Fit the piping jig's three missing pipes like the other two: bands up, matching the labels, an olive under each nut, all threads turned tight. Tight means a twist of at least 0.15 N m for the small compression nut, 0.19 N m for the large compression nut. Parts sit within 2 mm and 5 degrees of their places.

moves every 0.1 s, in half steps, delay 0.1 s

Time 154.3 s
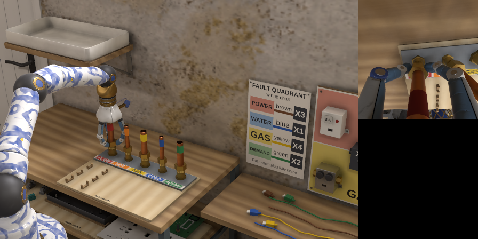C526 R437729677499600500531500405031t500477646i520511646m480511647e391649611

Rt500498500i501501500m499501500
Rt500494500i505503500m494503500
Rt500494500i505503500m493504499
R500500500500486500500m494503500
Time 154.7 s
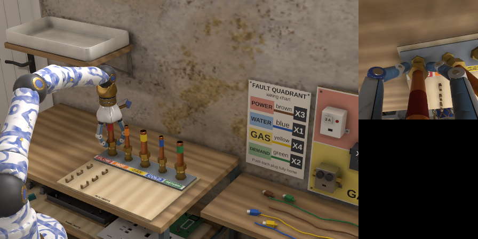C526 R437729677499600500528500404039t500472646i524513646m476513647e391649612

R500500500500466500500i503502500m497502500e500500500
R501498498500436500500
R501498498500408500500
R503500499500392500500
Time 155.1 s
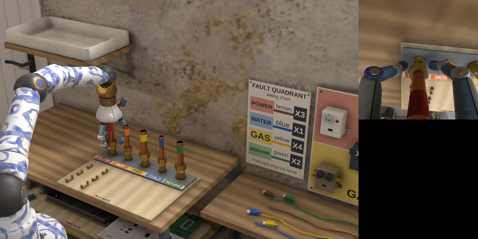C526 R437729676499600500560501420047t500469646i527516646m472516646e391649611

R502500501500388500500
R499500502500386500500
R499498502500386500500
R502498501500386500500
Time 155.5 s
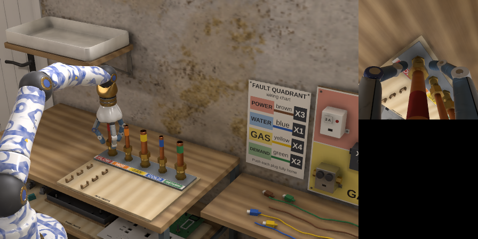C526 R437729677499600499600501492048t500469646i528516646m472516646e396647610

R502500501500386500500e515498495
R500500500500386500500
R498500499500386500500
R500498500499386502500
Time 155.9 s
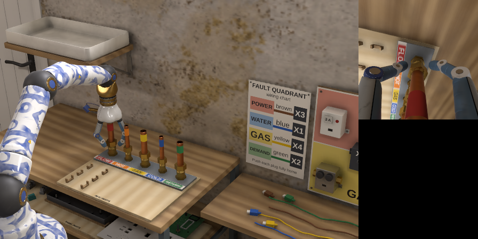C526 R437729677499600499570501571048t500469646i528516646m472516646e399646608

R500498500499386502500
R500500500500386500500
R498500499500384500500i499500500m501500500
R498500499500386500500t500504500i496498500m504498500
